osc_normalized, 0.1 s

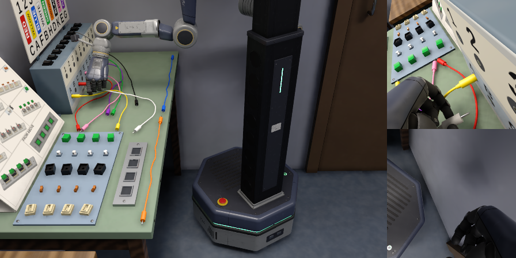R 72 -241 694, -50 0 -86, 86 0 -50, 9, tips 18 30 107, 18 65 108, 6 43 74, -10 40 66, -21 39 60. L 194 599 826, 17 15 -97, 86 -50 7, 2, tips 18 -35 106, 19 -57 108, 7 -45 62, -10 -43 56, -22 -42 51. Base. Camera -1093 826 1531, 73 -37 -58, -47 -88 -4

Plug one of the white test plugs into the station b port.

[0.000, 0.000, 0.000, 0.000, 0.000, 0.000, 0.81, 0.000, 0.000, 0.000, 0.000, 0.000, 0.000, 0.000, 0.000, 0.000, 0.000, 0.000, 0.000, 0.000, 0.000, 0.000, 0.005, 0.012, 0.003, 0.000, 0.000, 0.000, 0.99, 0.000, 0.000, 0.000, 0.000, 0.000, 0.000, 0.000, 0.000, 0.000, 0.000, 0.000, 0.000, 0.000, 0.000, 0.000, 0.000, 0.000, 0.000]
